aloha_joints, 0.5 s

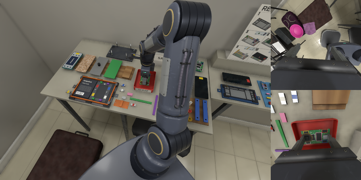R joints 10 27 -21 102 -12 44 -63, 416 -400 46, 0 0 -100, 69 -73 0, 79. L joints 24 -13 5 87 -18 98 -23, 276 406 365, 0 0 -100, 0 -100 0, 110. Torso joints 532. Base. Head -36 56. Camera 29 -42 674, 46 -33 -83, -59 -81 0
[0.424, -0.227, 0.088, 1.524, -0.313, 1.718, -0.402, 1.00, 0.166, 0.477, -0.367, 1.778, -0.210, 0.761, -1.094, 0.72, 0.532, 0.000, 0.000, 0.000, -0.631, 0.970]

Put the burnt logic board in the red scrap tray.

[0.424, -0.228, 0.088, 1.524, -0.313, 1.718, -0.403, 1.00, 0.184, 0.536, -0.371, 1.802, -0.216, 0.678, -1.079, 0.63, 0.532, 0.000, 0.000, 0.000, -0.631, 0.970]
